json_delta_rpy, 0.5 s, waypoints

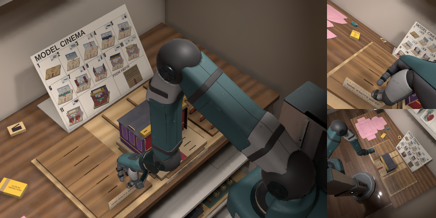R 192 -437 97, 17 -7 -98, 4 -100 8, 5, tips 15 32 124, 15 62 126, 6 43 74. Base. Camera 706 322 1380, -45 -52 -73, -75 66 0

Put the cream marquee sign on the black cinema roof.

{"arm": {"position": {"x": 14.9, "y": 4.3, "z": -9.2}, "rotation": {"roll": 0.4, "pitch": -1.1, "yaw": 0.7}, "grip": 0.06, "thumb": {"thumb_x": 0.0, "thumb_y": 0.1, "thumb_z": 0.0}, "index": {"index_x": -0.2, "index_y": 0.2, "index_z": 0.0}, "middle": {"middle_x": -0.1, "middle_y": 0.5, "middle_z": -0.3}}, "base": {"forward": 0.2, "left": 0.0, "turn_left": 0.0}}
